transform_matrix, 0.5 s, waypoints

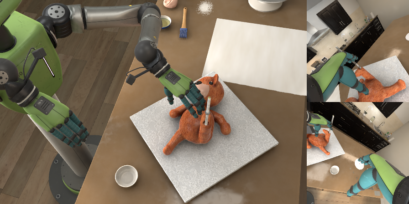R 444 -129 421, 0 0 -100, 100 8 0, 96, tips 15 -12 123, 21 106 124, 4 106 125, -13 107 122, -28 104 102. L 636 167 258, 34 -5 -94, -93 15 -34, 96, tips 15 12 123, 21 -105 125, 4 -106 125, -12 -107 121, -28 -104 102. Camera 917 -314 1183, -35 41 -84, 83 55 -8
right matrix: -0.081 0.997 0.000 0.444 0.997 0.081 0.002 -0.129 0.002 0.000 -1.000 0.421; gripper: 0.096; thumb: 0.015 -0.012 0.123; index: 0.021 0.106 0.124; middle: 0.004 0.106 0.125; ring: -0.013 0.107 0.122; little: -0.028 0.104 0.102
left matrix: -0.161 -0.927 0.338 0.636 -0.987 0.153 -0.050 0.167 -0.005 -0.342 -0.940 0.258; gripper: 0.096; thumb: 0.015 0.012 0.123; index: 0.021 -0.105 0.125; middle: 0.004 -0.106 0.125; ring: -0.012 -0.107 0.121; little: -0.028 -0.104 0.102

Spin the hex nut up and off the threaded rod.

right matrix: -0.082 0.997 0.000 0.444 0.997 0.082 0.001 -0.127 0.001 0.000 -1.000 0.422
left matrix: -0.163 -0.927 0.337 0.646 -0.987 0.155 -0.052 0.174 -0.004 -0.341 -0.940 0.259; index: 0.021 -0.105 0.124; middle: 0.004 -0.107 0.125; ring: -0.013 -0.107 0.122
